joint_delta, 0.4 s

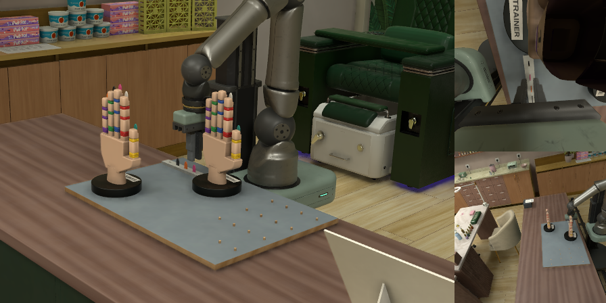R joints 116 -7 26 132 4 54 -91, 50 -311 68, 0 0 -100, -2 -100 0, 13. Torso joints 318. Base. Camera 1435 -1541 670, -68 66 -30, 69 72 3

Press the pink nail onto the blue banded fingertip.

R500505501502498495522500
